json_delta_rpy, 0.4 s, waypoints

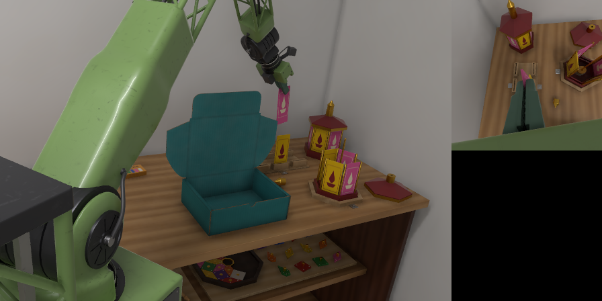R 1080 82 298, 61 -22 -76, -31 -95 2, 2. Base. Camera -297 -432 681, 82 43 -39, 50 -86 9

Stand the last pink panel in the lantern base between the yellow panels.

{"arm": {"position": {"x": -21.8, "y": -94.6, "z": -65.0}, "rotation": {"roll": -0.7, "pitch": 3.3, "yaw": 24.9}, "grip": 0.00}, "base": {"forward": 0.1, "left": 0.0, "turn_left": 0.0}}
